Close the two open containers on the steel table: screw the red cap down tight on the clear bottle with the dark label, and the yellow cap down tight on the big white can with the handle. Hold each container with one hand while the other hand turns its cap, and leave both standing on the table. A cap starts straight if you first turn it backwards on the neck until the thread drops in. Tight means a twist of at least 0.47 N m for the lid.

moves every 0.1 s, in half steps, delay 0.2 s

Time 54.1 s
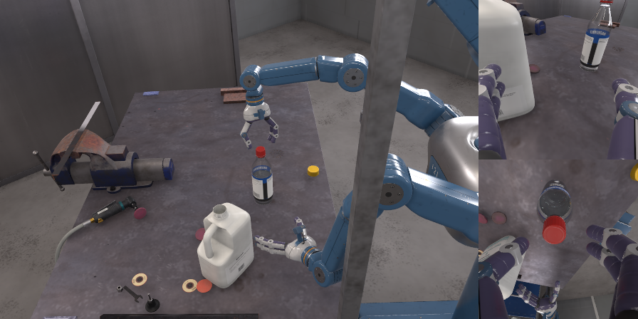C538 R500708545507599485588501548070t500455645i512542646m488543646e581640537 L503738461443521580581500558126t500575646i512426647m488426647e570649415

R562514524496408510500 L454484476500488500500
R562522524498406509500 L474488484500492500500
R559530527498406509500 L488494492
R554534530499408510500
R554542533500408508500
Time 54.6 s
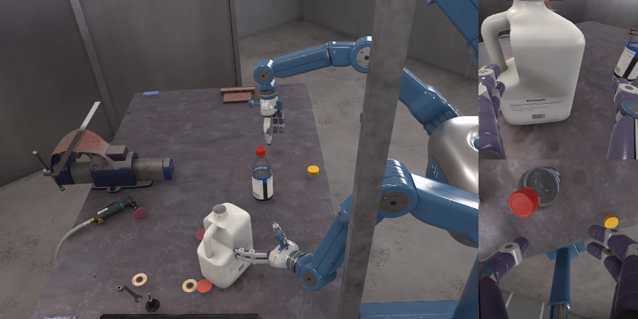C538 R514711552509599488516511598070t500455645i512543646m488543646e591631544 L489734453433521571573500569126t500575646i512426647m488426647e570649410

R552544535500408508500
R552546535500406506500
R554548533500408506500
R554550533500406506500
R554550533499406504500
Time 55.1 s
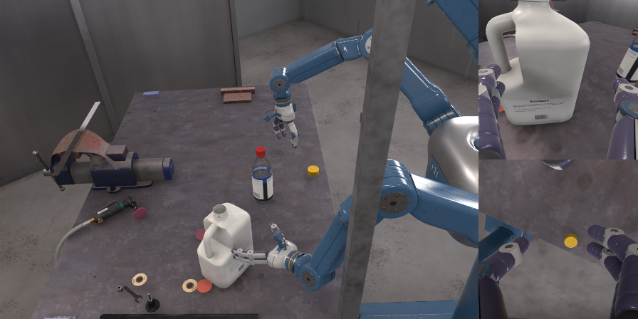C538 R526722560509599495440510579070t500456645i512543646m488543646e600630554 L489734453433521571573500569126t500575646i512426647m488426647e570649410

R555548535497406503500
R555546535497408503500
R555546532497408503500
R556546530497406503500
R556542530496406504500
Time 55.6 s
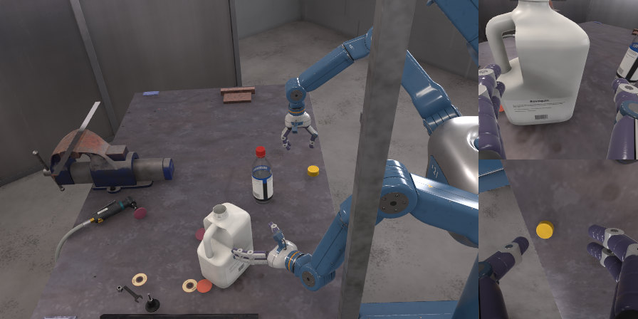C538 R538736568507600499400507503070t500456645i512543646m488543646e609635568 L489734453433521571573500569126t500575646i512426647m488426647e570649410

R555540532496408504500
R549536529499420504500
R545530525500430503500
R538520518500450500500
R530510512500470500500
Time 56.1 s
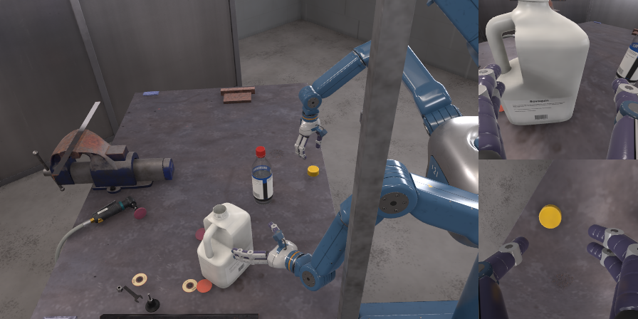C538 R548749576501600499431500428070t500456645i512543646m488543646e622649584 L489734453433521571573500569126t500575646i512426647m488426647e570649410

R523502508500486500500
hold
hold
hold
hold
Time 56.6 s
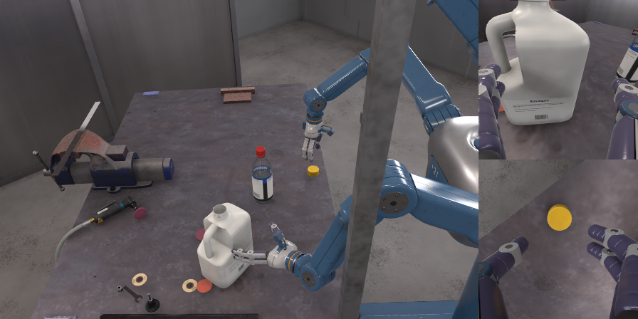C538 R550751578501600500447500415070t500456645i512543646m488543646e625652586 L489734453433521571573500569126t500575646i512426647m488426647e570649411

hold
L506498503
hold
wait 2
R520504502t500504500i500497500m500497500 L499498507
R520514502t500515498i500489499m500489499 L491500513
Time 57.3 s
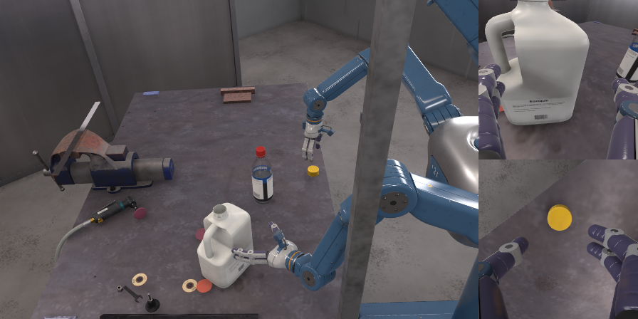C538 R550751577501600500447500415070t500456645i512543646m488543646e625652586 L489734453433521571573500569126t500575646i512426647m488426647e570649411

R519528504t500504500i500497500m500497500 L480502522500502500500
R517540502t500517498i500487499m500487499 L469504531
R517548502t500496501i500502501m500502501 L465506535
R517550502 L465506535
R517544502500500500500 L470504532
